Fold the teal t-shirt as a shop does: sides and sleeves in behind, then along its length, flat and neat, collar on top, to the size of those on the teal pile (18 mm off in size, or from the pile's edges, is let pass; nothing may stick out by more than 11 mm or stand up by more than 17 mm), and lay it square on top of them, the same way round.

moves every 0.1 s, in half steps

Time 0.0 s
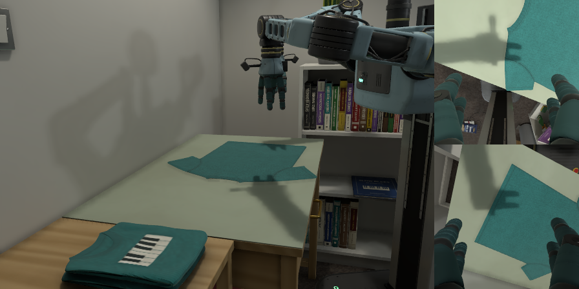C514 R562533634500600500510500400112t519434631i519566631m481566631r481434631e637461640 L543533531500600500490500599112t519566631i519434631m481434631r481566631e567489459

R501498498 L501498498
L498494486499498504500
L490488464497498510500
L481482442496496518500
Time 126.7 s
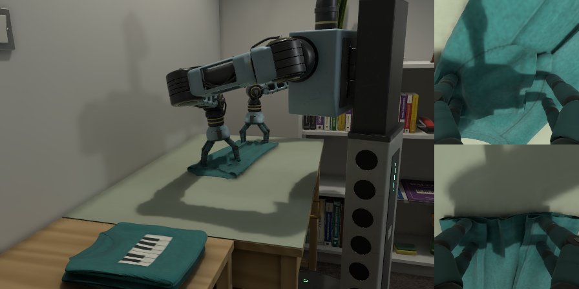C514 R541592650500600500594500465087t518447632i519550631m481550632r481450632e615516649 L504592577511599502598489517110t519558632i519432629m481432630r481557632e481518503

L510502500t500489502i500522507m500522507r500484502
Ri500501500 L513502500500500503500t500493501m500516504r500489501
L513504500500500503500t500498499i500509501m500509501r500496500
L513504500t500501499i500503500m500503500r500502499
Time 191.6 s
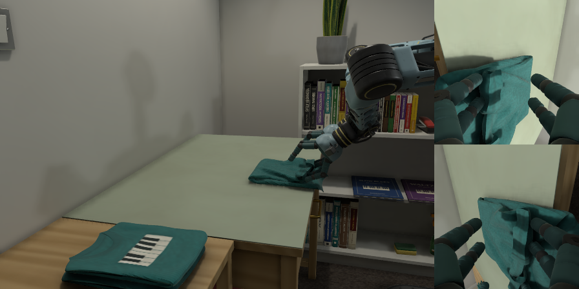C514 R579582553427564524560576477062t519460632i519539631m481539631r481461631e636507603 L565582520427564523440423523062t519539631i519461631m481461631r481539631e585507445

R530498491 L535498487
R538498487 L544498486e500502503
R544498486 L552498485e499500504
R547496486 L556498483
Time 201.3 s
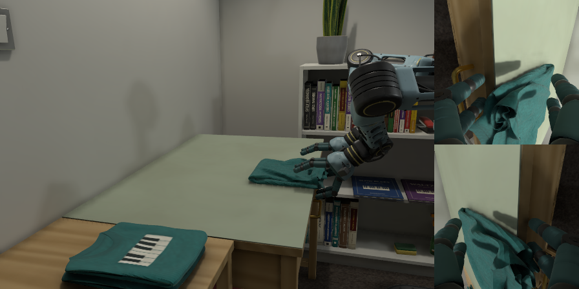C514 R586594557427564523561577480086t519434631i519536631m481536631r481434631e637511604 L572594513427564523439423520086t519565631i519464631m481464631r481566631e585516443

R493498469 L509498525
R493498469 L509498525
R492498471 L510498523
R492498474 L510498520
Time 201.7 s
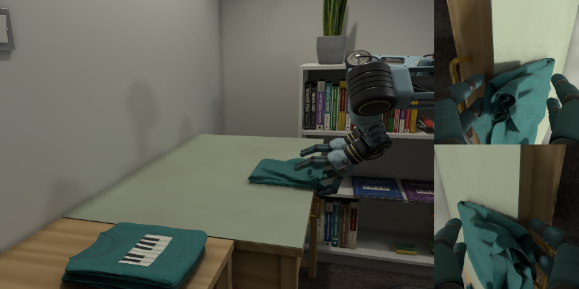C514 R585594553427564523561577480086t519434631i519536631m481536631r481434631e634512601 L573594517427564523439423520086t519565631i519464631m481464631r481566631e585516447

R494498478 L508498516
R497498485 L506498512
hold
hold
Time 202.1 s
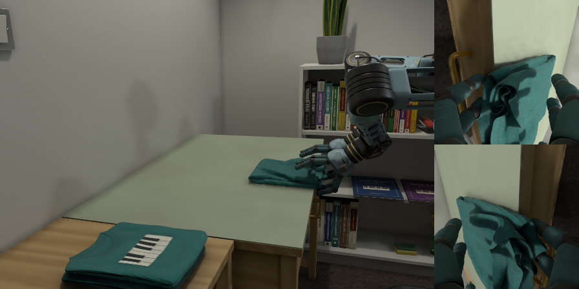C514 R584594551427564523561577480086t519434631i519536631m481536631r481434631e633513599 L573593519427564523439423520086t519565631i519464631m481464631r481566631e585517449

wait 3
Lt500490501r500498499
Lt500477504r500487503
Lt500469504r500483504
Lt500470501r500483504
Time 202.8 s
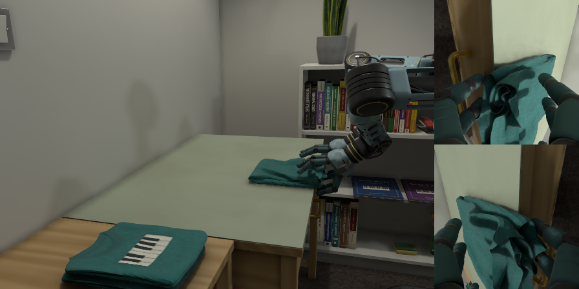C514 R584594550427564523561577480086t519434631i519536631m481536631r481434631e633513599 L573593519427564523439423520064t519544634i519464631m481464631r481556633e585517449

Lt500472498r500483503
Lt500475496r500483501
Lt500481496r500483500
Lr500483499
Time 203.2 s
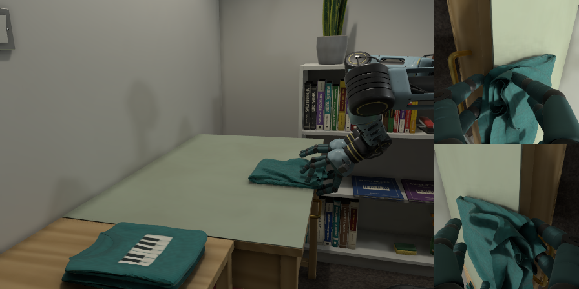C514 R584594550427564523561577480086t519434631i519536631m481536631r481434631e633513599 L573593519427564523439423520032t519512631i519464631m481464631r481537636e585517449

Lr500483498
Lr500483497
Lr500484496
Lr500485496
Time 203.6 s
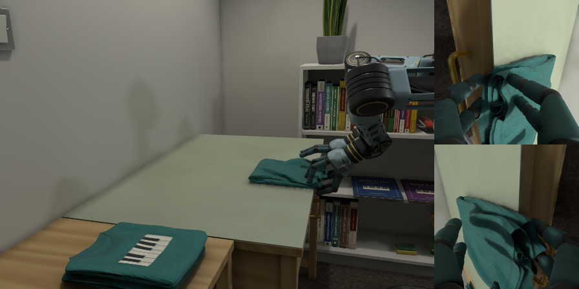C514 R584594550427564523561577480086t519434631i519536631m481536631r481434631e633513599 L573593519427564523439423520028t519508630i519464631m481464631r481517633e585517449

hold
hold
hold
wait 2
Rt500506500r500501499
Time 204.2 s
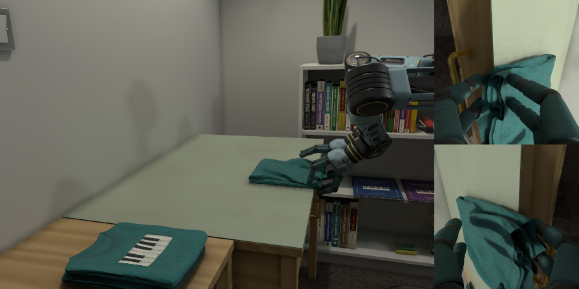C514 R584594550427564523561577480086t519434631i519536631m481536631r481434631e633513599 L573593519427564523439423520028t519508630i519464631m481464631r481508631e585517449

Rt500515503r500511503
Rt500531505r500517505
Rt500530502r500517504
Rt500530499r500517503
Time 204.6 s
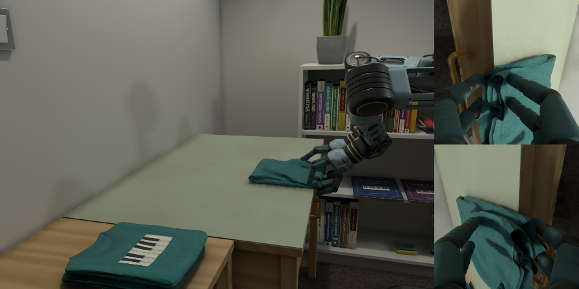C514 R584594550427564523561577480058t519462636i519536631m481536631r481448635e633513599 L573593519427564523439423520028t519508630i519464631m481464631r481508631e585517449

Rt500528495r500517501
Rt500523496r500517501
Rr500517500
Rr500517498
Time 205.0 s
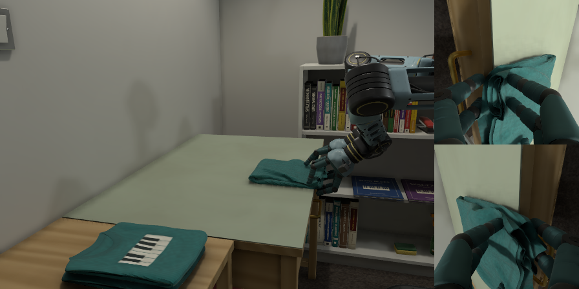C514 R584594550427564523561577480029t519491631i519536631m481536631r481467636e633513599 L573593519427564523439423520028t519508630i519464631m481464631r481508631e585517449

Rr500517497
Rr500517496
Rr500516495
hold
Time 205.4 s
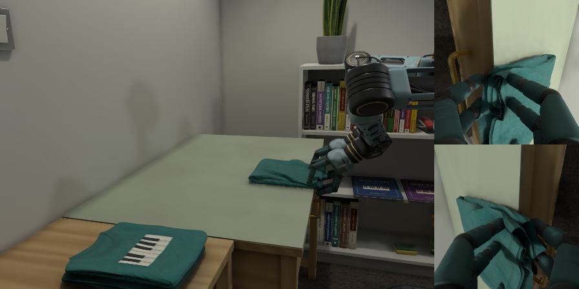C514 R584594550427564523561577480027t519493631i519536631m481536631r481487632e633513599 L573593519427564523439423520028t519508630i519464631m481464631r481508631e585517449

hold
hold
hold
hold
hold
Rr500502500
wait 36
R503502500 L501502498
R503504500 L501504498
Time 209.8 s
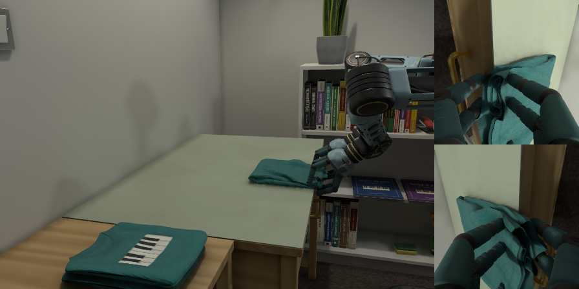C514 R584594550427564523561577480027t519493631i519536631m481536631r481492631e633513599 L573593519427564523439423520028t519508630i519464631m481464631r481508631e585517449

hold
hold
R504502498 L504500498
R507502498 L507500498
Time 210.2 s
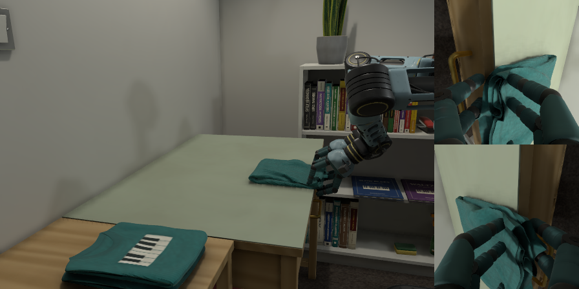C514 R584594550427564523561577480027t519493631i519536631m481536631r481492631e633513598 L574594519427564523439423520028t519508630i519464631m481464631r481508631e585517449

R511500496 L511500496
R514500495e496496492 L514500495
R515500494e496500492 L516500495
R515500497e498500496 L515500497
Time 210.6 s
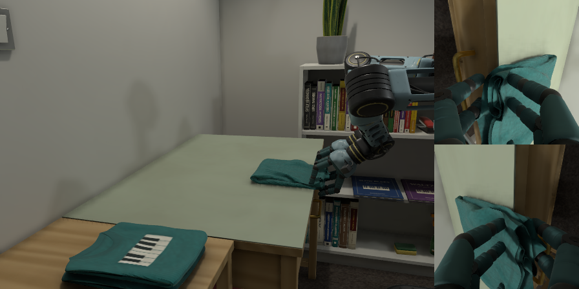C514 R586594550427564523561577480027t519493631i519536631m481536631r481491631e632513598 L575594519427564523439423520028t519508630i519464631m481464631r481508631e585518449

R514500495e498502496 L514500495
R512500497 L512500497
hold
hold
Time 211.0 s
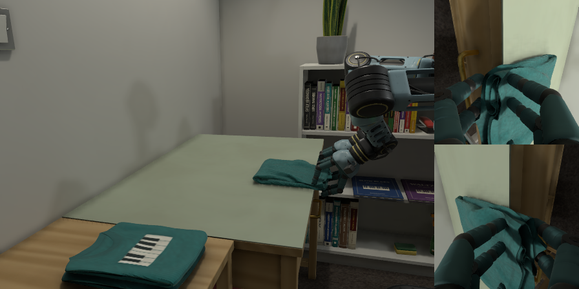C514 R588594549427564523561577480027t519493631i519536631m481536631r481491631e632513598 L577594518427564523439423520028t519508630i519464631m481464631r481508631e585518450

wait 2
Rt500505500i500495500m500495500r500505500 Lt500497500i500505500m500505500r500496500
hold
Rt500505500i500495500m500495500r500506500 Lt500496500i500505500m500505500r500496500
Rt500505499i500495500m500495500r500507499 Lt500496500i500505500m500505500r500495500
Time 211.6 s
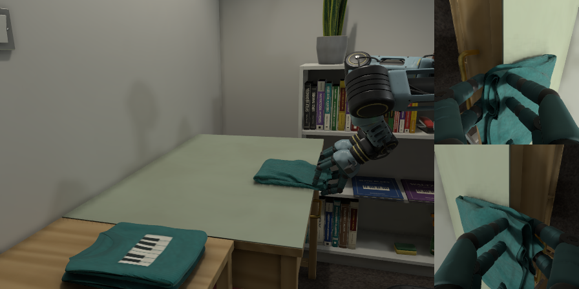C514 R588594549427564523561577480020t519496632i519532631m481532631r481493632e632513598 L577594518427564523439423520022t519507631i519468631m481468631r481506631e585518450

Rt500504499i500495500m500495500r500505499 Lt500495500i500505500m500505500r500494500
Ri500495500m500495500r500503498 Lt500495500i500505500m500505500
Ri500495500m500495500 Lt500499499i500505500m500505500
Ri500495500m500495500 Li500505500m500505500r500496498
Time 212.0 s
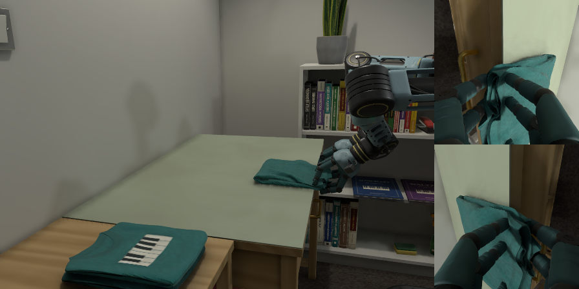C514 R588594549427564523561577480014t519497632i519527631m481527631r481493632e632513598 L577593518427564523439423520016t519505632i519473631m481473631r481505633e585518450

Rt500502499i500495500m500495500 Lm500505500
Ri500495500m500495500r500502499 Li500505500m500505500
Ri500495500m500495500 Lm500506500
Rt500502499i500495500m500495500 Lt500499500i500505501m500506500
Ri500495500m500495500 Li500505500m500506499
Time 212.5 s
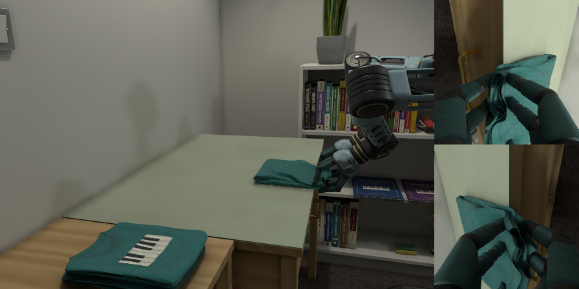C514 R588594549427564523561577480009t519496632i519522631m481519631r481492632e632513598 L577594518427564523439423520012t519507632i519479631m481478632r481505633e585518450

Ri500495500m500495500 Li500505500m500507500r500496499
Ri500494500m500495500 Li500506499
Rt500502499i500494500m500495500 Li500506499m500506499
Ri500493499m500494500r500503499 Li500506500m500507499
Ri500493499m500494499 Li500506500m500507499
Ri500493499m500493499 Li500506500
Ri500493499m500493499 Li500507499m500507499
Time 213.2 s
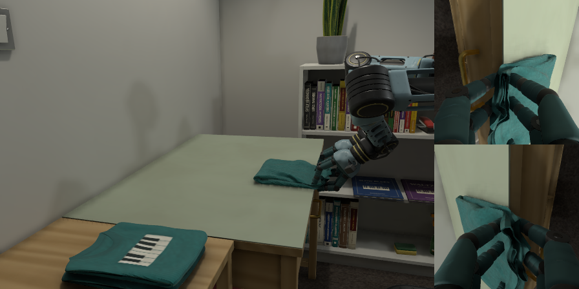C514 R588594549427564523561577480005t519494632i519516632m481513632r481490633e632513598 L577594518427564523439423520007t519508633i519485632m481484632r481507634e585518450

Ri500498499m500493499 Li500508499m500507499
Rm500493499 Lm500507499
Rm500492499 Lt500491496i500510496m500509497r500486494
Rt500509496i500488496m500489495r500513494 Lt500480489i500526486m500524487r500470482
Rt500519490i500472487m500474485r500529484 Lt500471482i500538474m500536475r500458468
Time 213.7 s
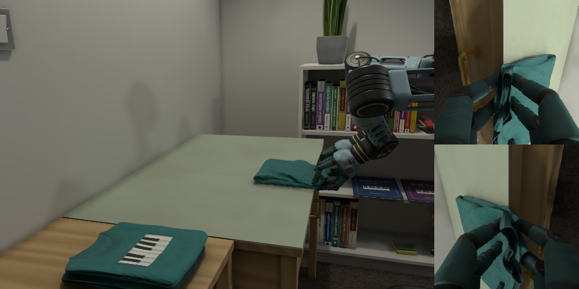C514 R588594549427564523561577480005t519495632i519516632m481510633r481489633e632513598 L577593518427564523439423519004t519508632i519488632m481487632r481507633e585518450

Rt500527482i500461475m500463472r500541470 Lt500469479i500540470m500539471r500456463
Rt500529479i500460472m500461469r500543466 Lt499469480i500539471m500539472r500457464
R503504500m500462471 L501504498
R503502500t500529480
Ri500462473r500542467 L501502498t500470480
hold
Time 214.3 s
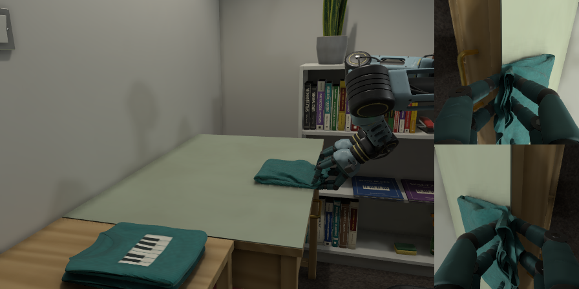C514 R588593549427564523561577480001t519495632i519513631m481508631r481490633e632513598 L577593518427564523439423520002t519508632i519489631m481488631r481506633e585518450

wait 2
L501502498
R503500500
hold
L501500498
hold
R500502500 L501502498501500498500
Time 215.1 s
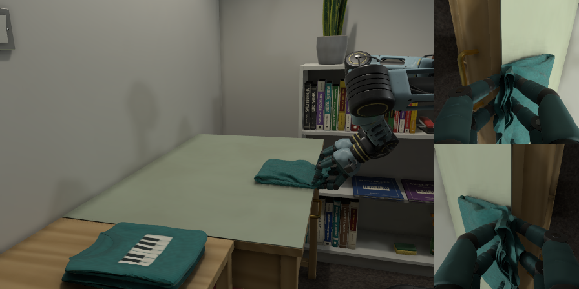C514 R588593549427564523561577480001t519495632i519513631m481508631r481490633e632513598 L577593518427564523439423520002t519508632i519489631m481488631r481506633e585518450

hold
hold
hold
L500502500
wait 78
L500500497
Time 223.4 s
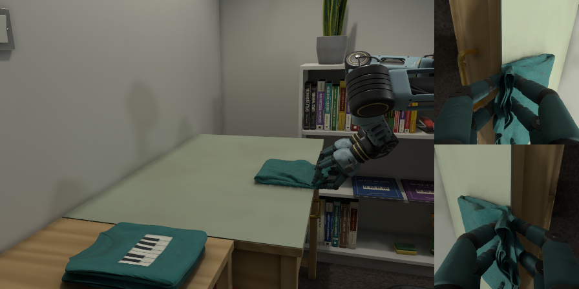C514 R588593549427564523561577480001t519495632i519513631m481508631r481490632e632513598 L577593518427564524439423519002t519508632i519489631m481488631r481506633e585518449

R500494500500500497500 L500494497500500497500
R497486500499500494500 L498486499498500496500
R496478502498500493500 L500478500498500493500
R496472502499500492500 L499472502496500492500
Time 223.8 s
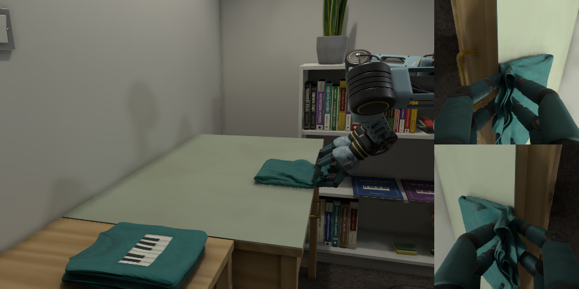C514 R587591549429566523563575480001t519495632i519513631m481508631r481490632e633511599 L577591518429566523437425520002t519508632i519490631m481488631r481506633e585516448

R497466500499500492500 L499468502497500490500e503468490
R498462499497500490500 L497464500497500490500e504466488
R497460500497500490500 L497460500496500489500
R497458500496500489500 L497458500496500489500
